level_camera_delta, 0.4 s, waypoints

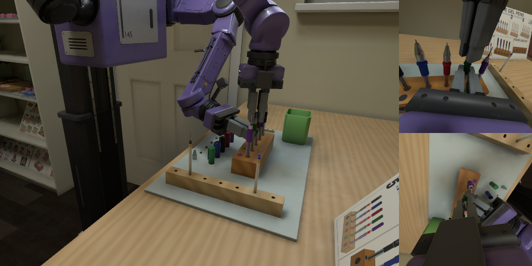R 142 190 590, 0 100 0, -100 0 -1, 12. L 137 238 595, 74 20 -65, -66 0 -75, 12. Base. Camera 333, 1 37 93, 100 -2 0

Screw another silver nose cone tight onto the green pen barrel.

R499500502500548500515 L500500500500500500488 B500500500
